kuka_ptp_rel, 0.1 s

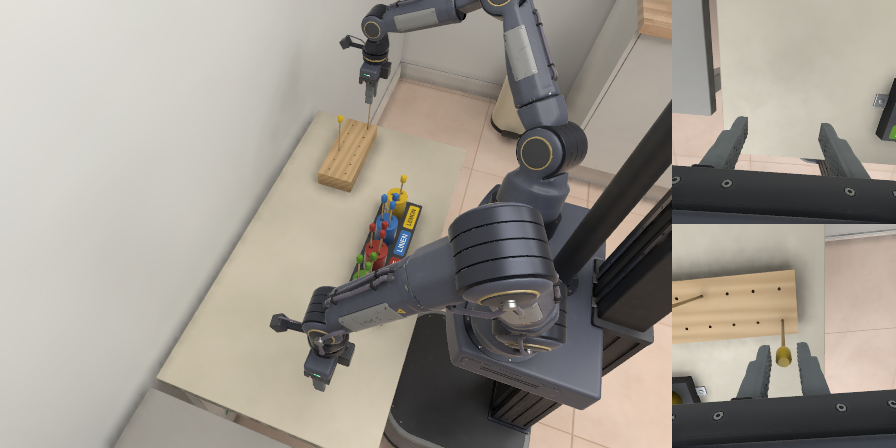R joints 34 41 19 74 -35 64 -5, 526 -430 170, 0 0 -100, 0 -100 0, 25. L joints 11 20 -13 119 -24 36 -4, 360 343 147, 0 0 -100, 0 -100 0, 70. Torso joints 583. Base. Camera 252 635 1023, 19 -56 -80, -94 -35 2

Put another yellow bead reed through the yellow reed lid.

R: PTP_REL {A1 -0.02, A2 0.06, A3 -0.02, A4 0.01, A5 -0.02, A6 -0.06, A7 0.04}
